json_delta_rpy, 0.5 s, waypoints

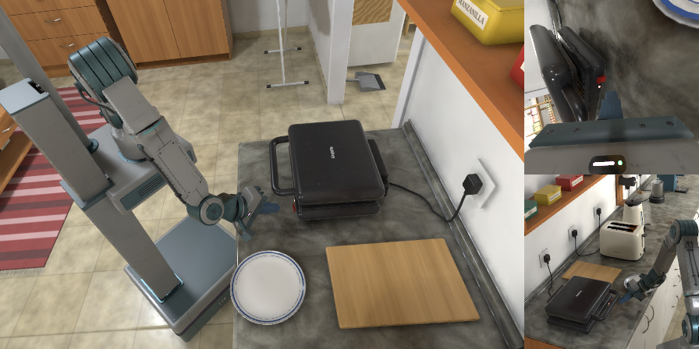R 163 -495 41, 76 -23 -61, -59 18 -79, 0. Camera -201 -891 783, 43 51 -74, 68 -72 -10

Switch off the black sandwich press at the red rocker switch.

{"arm": {"position": {"x": 14.0, "y": -8.0, "z": -4.7}, "rotation": {"roll": -0.2, "pitch": 0.1, "yaw": 0.0}}}
